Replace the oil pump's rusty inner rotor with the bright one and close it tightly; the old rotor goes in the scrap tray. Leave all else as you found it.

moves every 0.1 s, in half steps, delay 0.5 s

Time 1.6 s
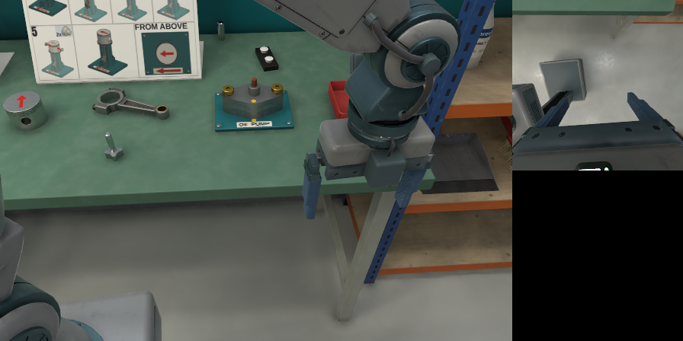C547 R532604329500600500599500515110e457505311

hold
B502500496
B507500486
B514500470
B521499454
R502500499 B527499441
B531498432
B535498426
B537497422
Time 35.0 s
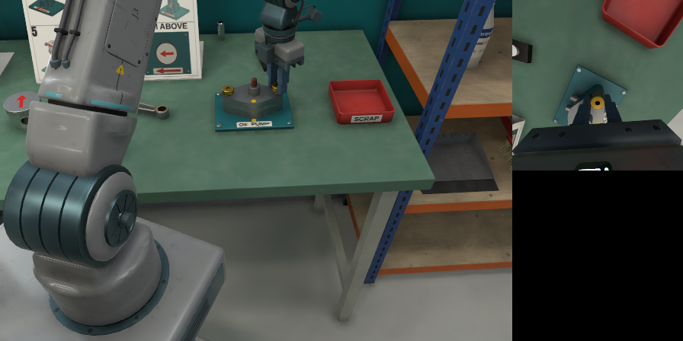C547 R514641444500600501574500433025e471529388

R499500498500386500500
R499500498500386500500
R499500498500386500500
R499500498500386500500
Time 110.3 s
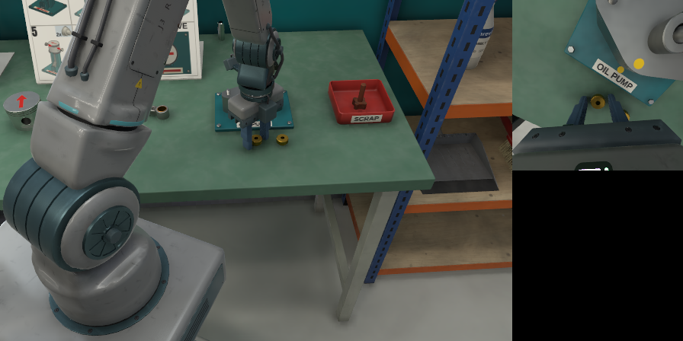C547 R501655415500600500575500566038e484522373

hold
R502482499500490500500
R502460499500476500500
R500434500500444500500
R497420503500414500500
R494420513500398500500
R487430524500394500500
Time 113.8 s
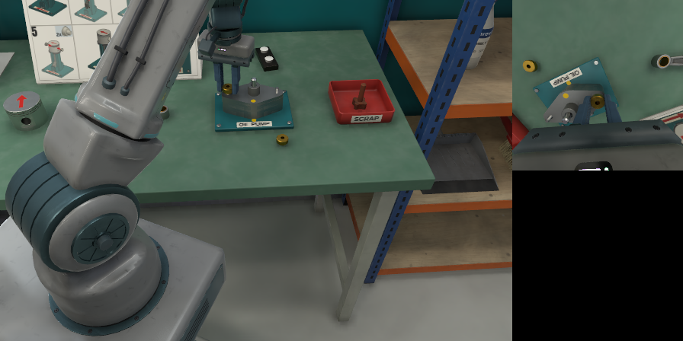C547 R486641442500600500411500546024e491527375

R500506500498620501500
R500506500498620501500
R500506500498618501500
R500506500498618501500
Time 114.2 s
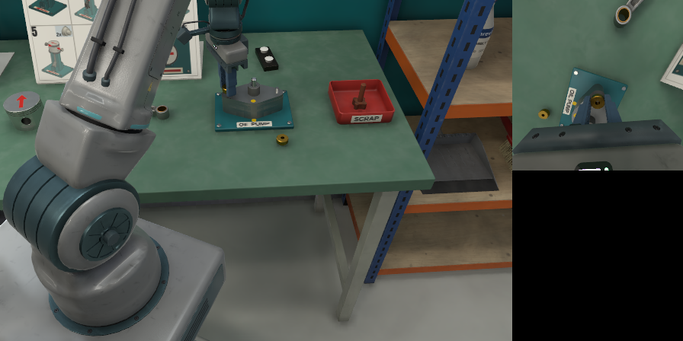C547 R486641442500600500473500596024e483524377

R500506500498618501500
R500506500498620501500
R502506499500620500500
R502506499500620500500
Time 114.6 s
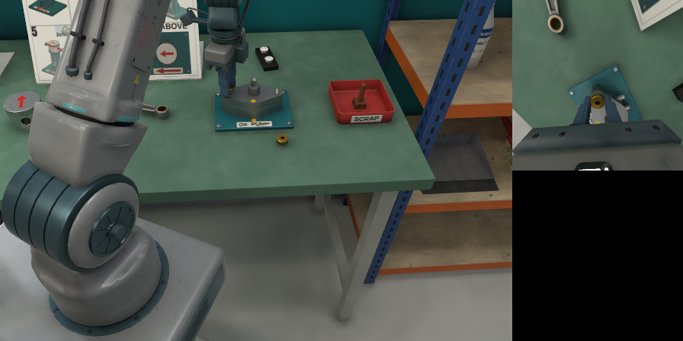C547 R486641442500600500544500590024e477523378

R502506499498620501500
R500506500500620500500
R500506500500618500500
R500506500500618500500
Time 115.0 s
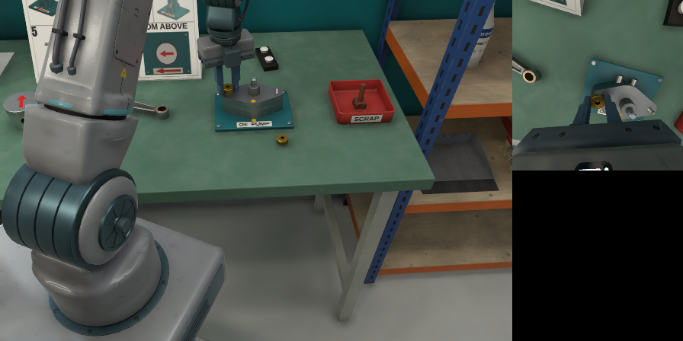C547 R486641443500600500598500519024e467522381

R502506499500620500500
R502506499500620500500
R502506499500620500500
R502506499500618500500
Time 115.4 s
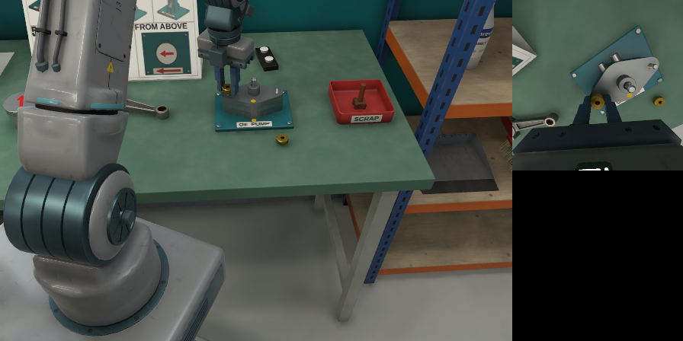C547 R486641443500600500580500440024e459523384

R502506499500618500500
R502506499500620500500
R502506499502620499500
R502506499502620499500
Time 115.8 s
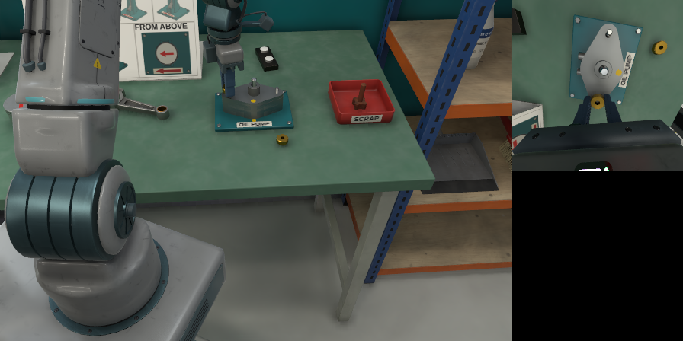C547 R486641443500600500520500402024e454524385

R502506499500618500500
R502506499499618498500
R502506499499618498500
R502506499500612500500
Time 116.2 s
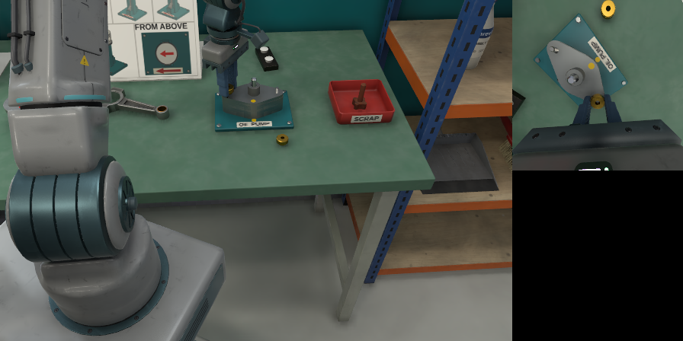C547 R485641443500600500433500425024e444527389

R502506499499574498500e467522514
R502506499499532498500
hold
hold
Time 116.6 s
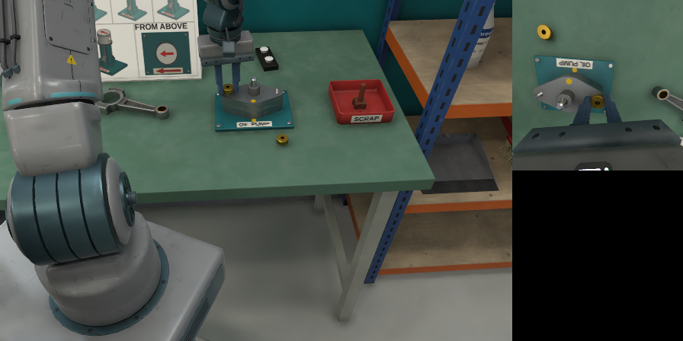C547 R485641443500600500401500488024e438530391

R502506499500500500515
R502506499500500500514
R501502502
R498498501
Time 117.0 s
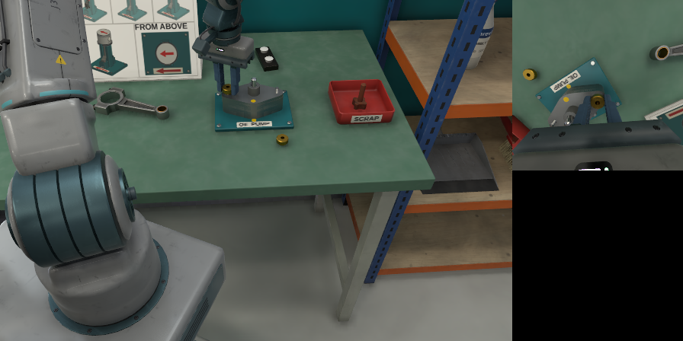C547 R485641443500600500408500540024e432533393

R498498501499492498500
R500500500500454500500
R500500500500412500500
R502500499500390500500
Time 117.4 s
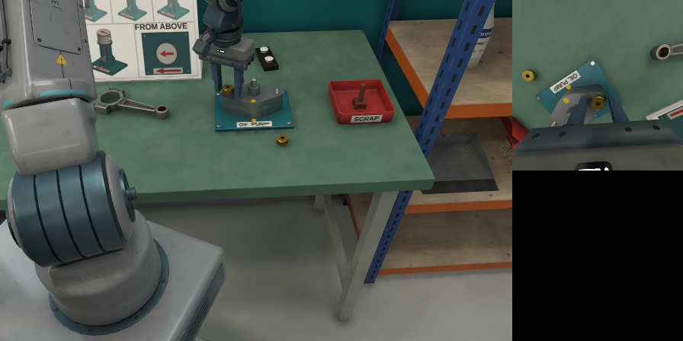C547 R486642443499600500408500540038e432533393

R500500500500384500500
R500500500500382500500
R502498499500382500500
R502498499500384500500
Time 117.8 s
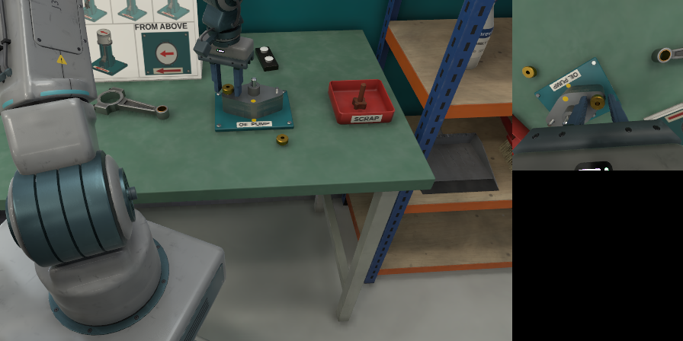C547 R485642443500600500402500520038e435531392

R500500500498384501500
R500500500498384501500
R502500499498384501500
R502500499500384500500
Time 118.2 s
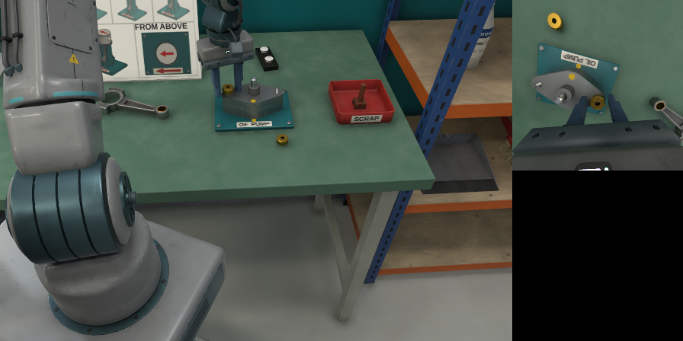C547 R485642443500600500419501442038e443527389

R500500500501384502500
R500500500501384502500
R500500500500384500500
R500500500500384500500
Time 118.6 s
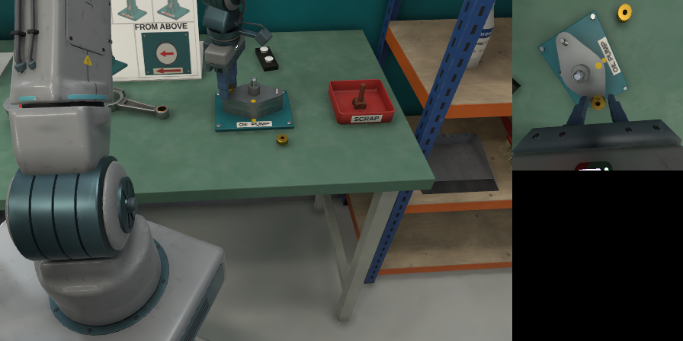C547 R486642443500600500477500403038e449525387

R499498498500382500500e530498489
R502498499500382500500
R500500500500384500500
R500500500500384500500
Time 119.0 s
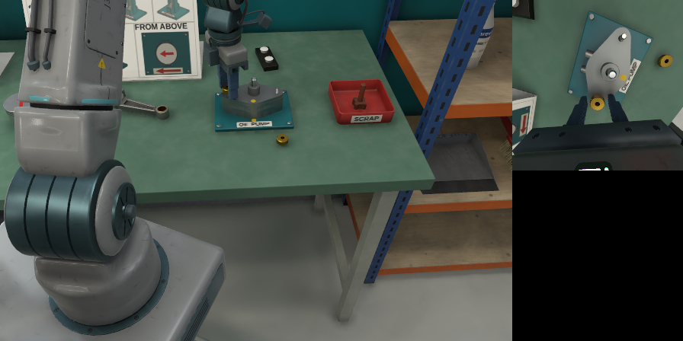C547 R486642443500600500564500423038e460523384

R500500500500384500500
R500500500500384500500
R500500500500384500500
R500500500500384500500
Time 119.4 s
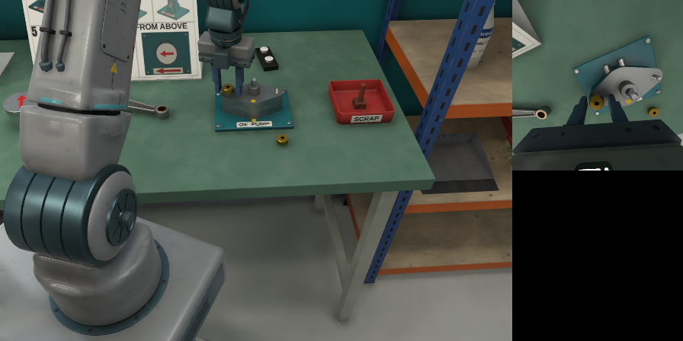C547 R486641442500600500600500496038e467522382

R500500500500384500500
R500500500500382500500
R502500499500382500500
R502500499502384499500
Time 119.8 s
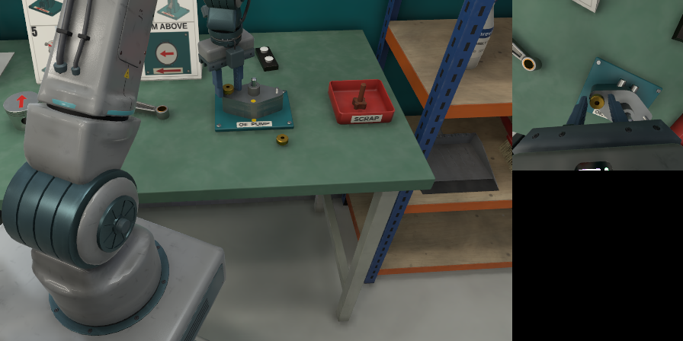C547 R486641442500600500578500563038e473523380

R500500500503384501500
R499500498500384500500
R500500500500384500500
R500498500500384500500
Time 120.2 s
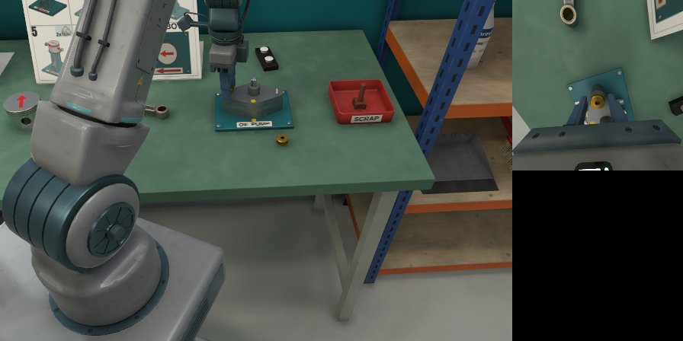C547 R486641443500600499495501600038e483525377

R500500500500390500500
R500500500500430500500
R500500500501472502500
hold
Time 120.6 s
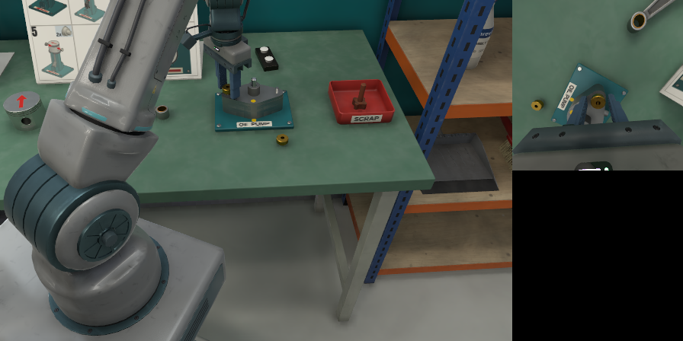C547 R486641442500600500424500564038e491527375

R500500500500500500462
hold
hold
hold
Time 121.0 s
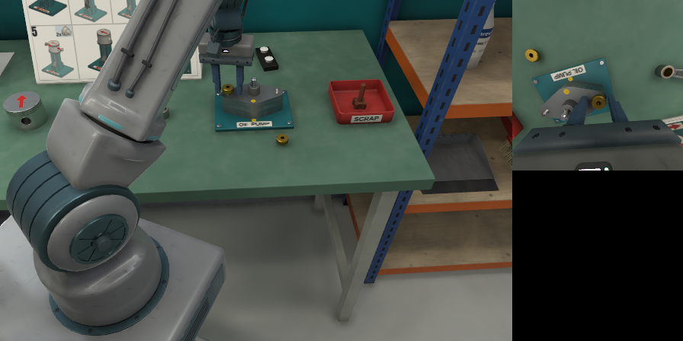C547 R486641442500600500400500508038e497530373

R504500499500508500500
R504500499500546500500
R504500499500588500500
R502500499500614500500
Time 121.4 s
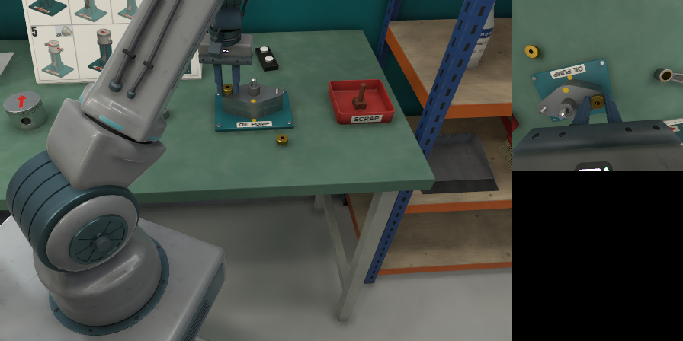C547 R486641442500600500400500507025e496530374

R502500499500620500500
R502500499500620500500
R504502499498618501500
R504502499498618501500
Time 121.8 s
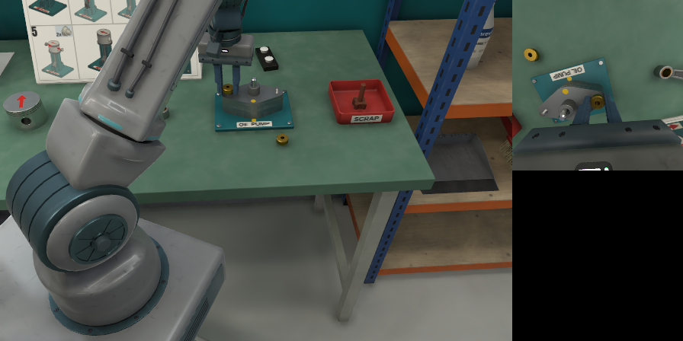C547 R486641442500600500404500527025e494529374

R504502499500618500500
R504502499499618498500
R504502499497618499500
R504502499498618501500
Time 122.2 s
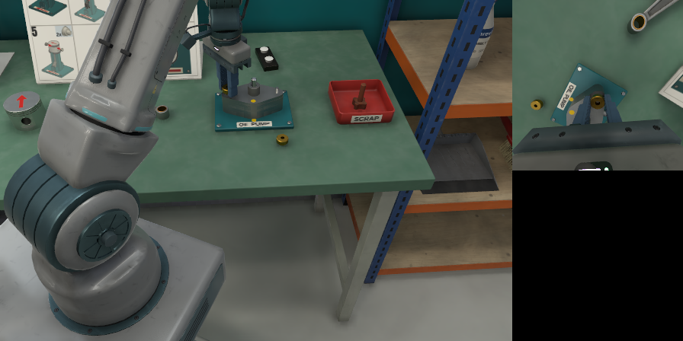C547 R486641442500600500455500589025e485525376

R504502501498618501500
R504502501498618501500
R504502501498618501500
R504502501499618498500
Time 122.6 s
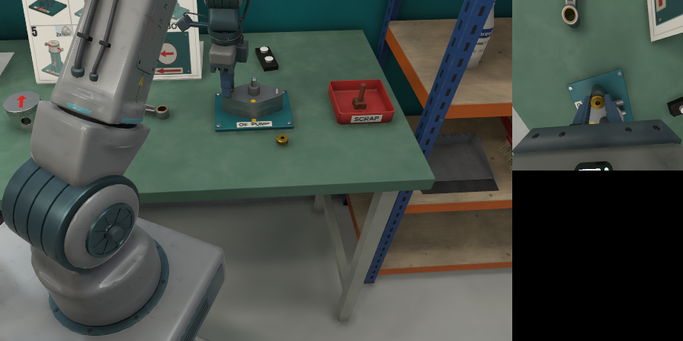C547 R486641442500600500535500594025e477523379

R504502501499618498500
R504502501500618500500
R504502501500618500500
R504502501500618500500
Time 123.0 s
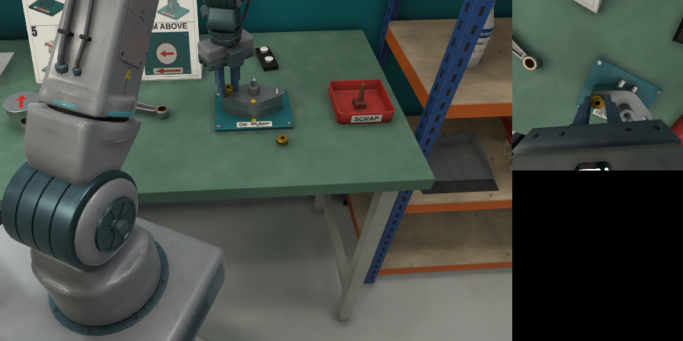C547 R486641442500600500593500538025e470523381

R504502501500618500500e455508516
R504502501500618500500
R504502501500618500500
R504502501500618500500
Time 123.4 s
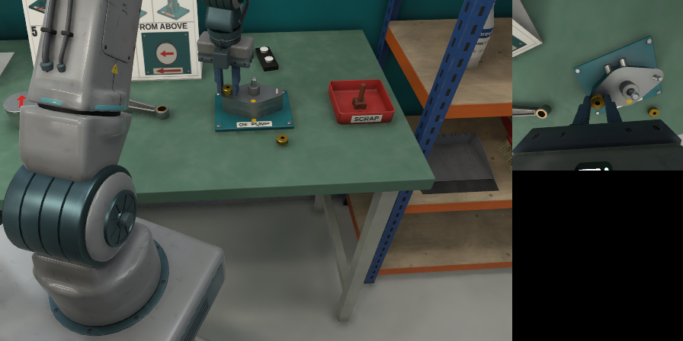C547 R486641442500600500590500457025e462523383

R504502501499618498500
R504502501499618498500
R504502501499618498500
R504502501500618500500
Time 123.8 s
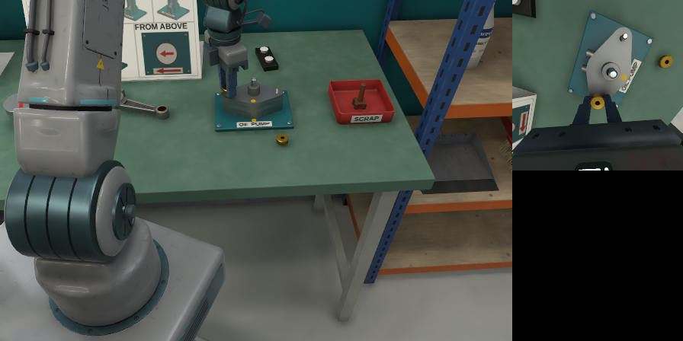C547 R485641443500600500540500408025e455524385

R504502501500618500500
R504502501499618498500
R504502501499618498500
R504500501499618498500
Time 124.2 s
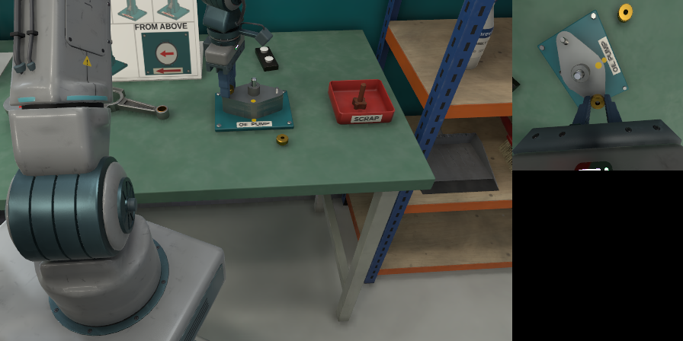C547 R485641443500600500450500413025e445526388

R504500501499610498500
R504500501501572497500
hold
hold
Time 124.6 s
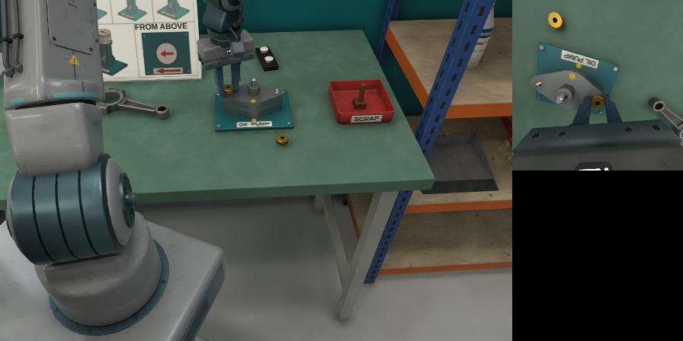C547 R485642443500600500402500478025e437530391

hold
R504500501500500500515
R504500501500500500513
hold
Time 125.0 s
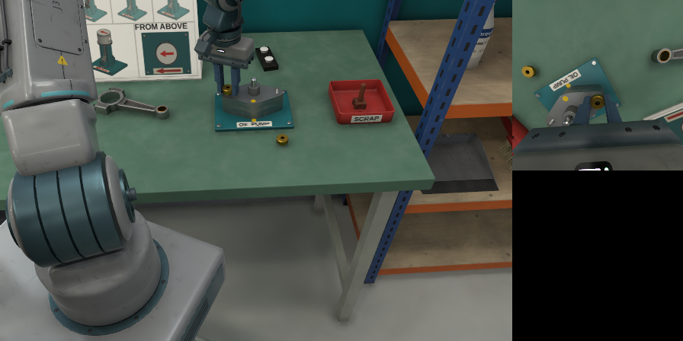C547 R485642443500600500408500539025e432533393

hold
R498500501499474498500
R500500500499432498500
R500500500500398500500
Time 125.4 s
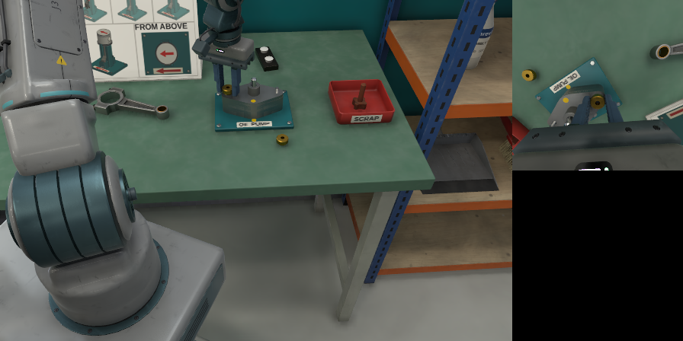C547 R486642443499600500408499540040e433533393

R501500497500384500500
R500500500500382500500
R500500500498384501500
R500500500498384501500
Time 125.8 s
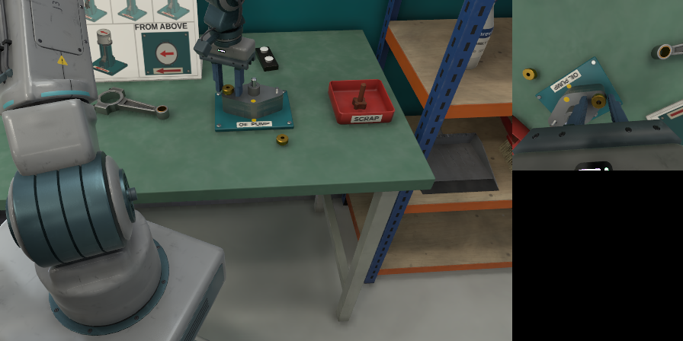C547 R486642443500600500406500535038e433533393

R500500500500384500500
R499500498501384502500
R502498499498384501500
R502500499498384501500
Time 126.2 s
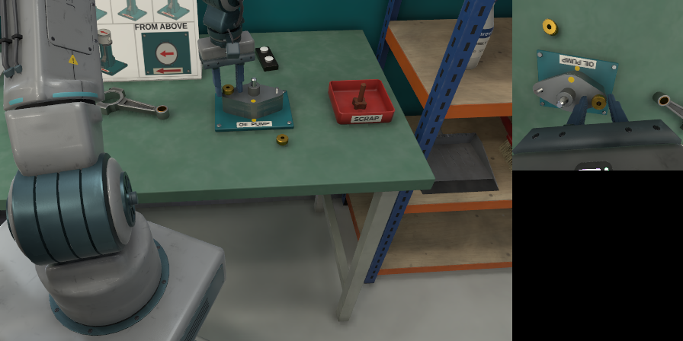C547 R486642443501600500408501460038e440529390

R500500500500384500500
R500500500501382502500e534492488
R500500500500382500500
R500500500500384500500
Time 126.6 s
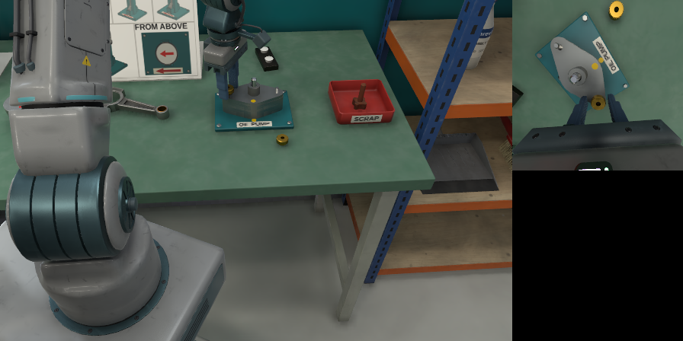C547 R486642443500600500477500403038e451525387

R500500500500384500500
R502500499500384500500
R500500500500384500500
R499498498500384500500
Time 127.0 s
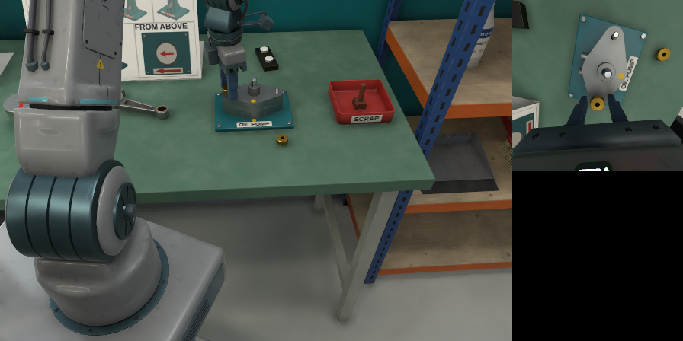C547 R486642443500600500548500412038e457524385

R499498498500384500500
R500500500500384500500
R500502500500384500500
R500500500500382500500
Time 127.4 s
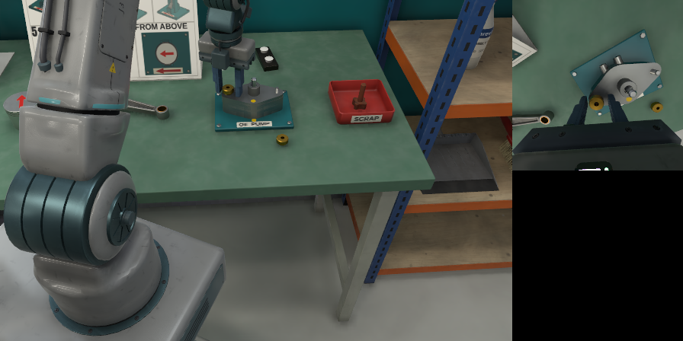C547 R486642443500600500599500486038e466523382

R500500500500382500500
R500500500500384500500
R500500500500384500500
R500500500500384500500
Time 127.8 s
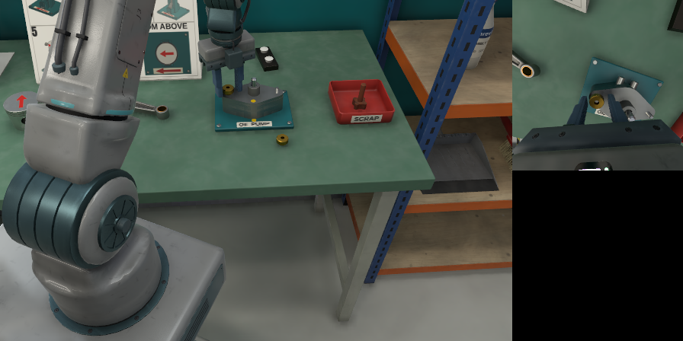C547 R486642442500600500578500563038e474523380

R500500500500384500500
R500500500500384500500
R500500500503384501500
R500500500503384501500
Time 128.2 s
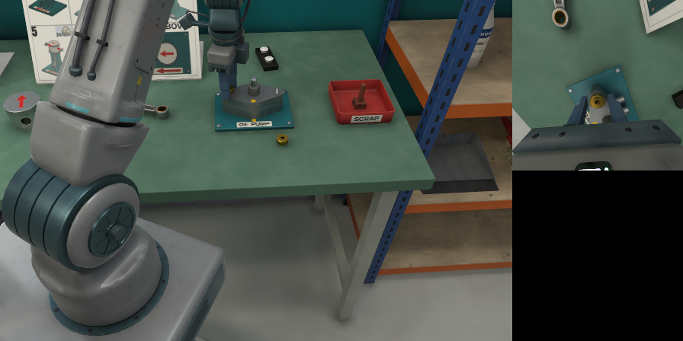C547 R486642442500600500506500600038e482525378

R501500497500384500500e535516490
R500500500500408500500
R500500500500452500500
R500500500500486500500
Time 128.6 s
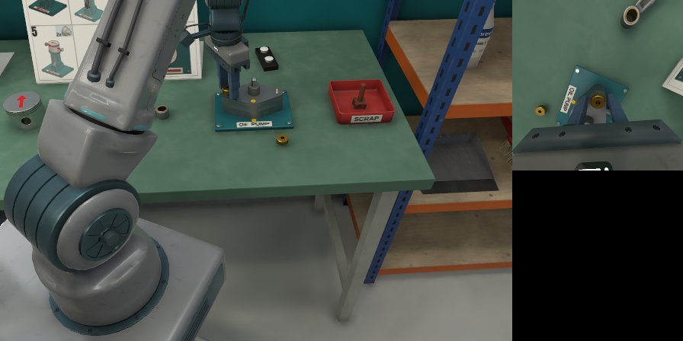C547 R486642442500600499438501579038e488527376

hold
R498500501500500500462
hold
hold
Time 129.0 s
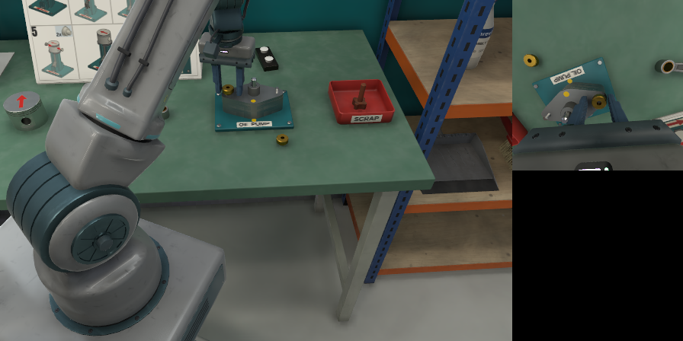C547 R486642442500600500400500509038e496530374

hold
R504500499500526500500
R502500499500570500500
R502500499500604500500
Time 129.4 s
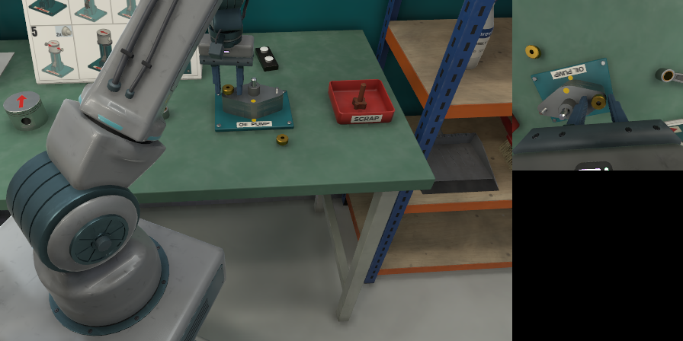C547 R486642442500600500400500507025e496530374

R502500499500616500500
R504500499500618500500
R504500499500618500500
R504500499500618500500
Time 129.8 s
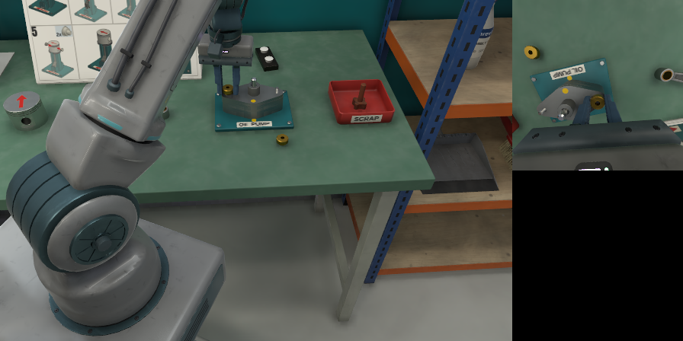C547 R486642442500600500402500519025e494529374

R504500499498618501500
R504500499498618501500
R504500499500618500500
R504500501499618498500
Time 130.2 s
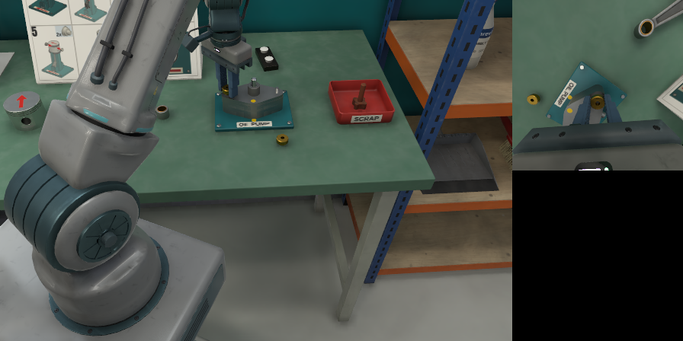C547 R486642442500600500445500584025e486526376

R504500499497618499500
R504500499497618499500
R504500499498618501500
R504500501500618500500
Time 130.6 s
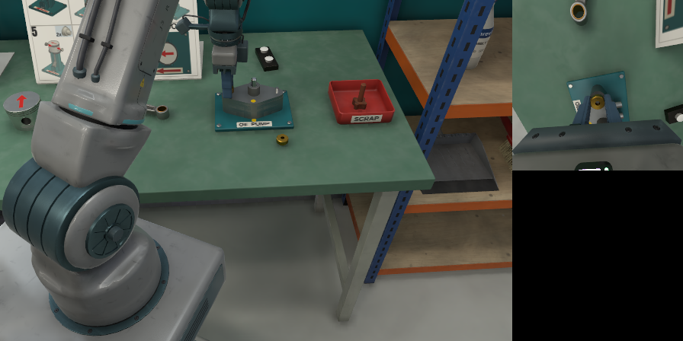C547 R486642442499600500525500597025e478524378

R504500501500616500500
R504500501500616500500
R504500501500618500500
R504500501498618501500
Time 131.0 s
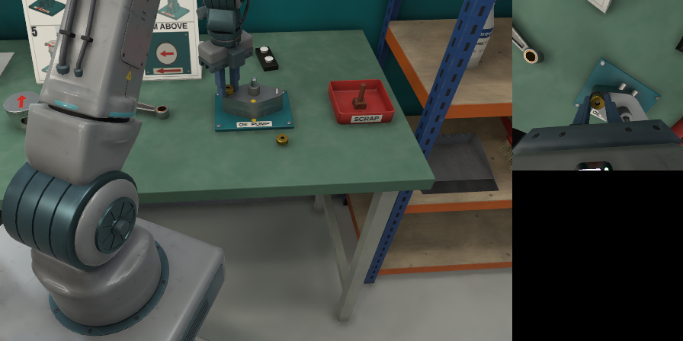C547 R486642443500600500588500547025e470523381

R504500501500618500500
R504500501500618500500
R504500501500618500500
R504500501499618498500
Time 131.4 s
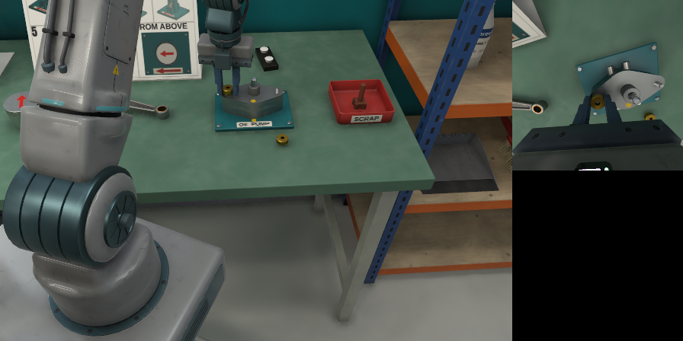C547 R486642443500600501597500477025e464523382

R504500501499618498500
R504500501499618498500
R504500501499618498500
R504500501499616498500
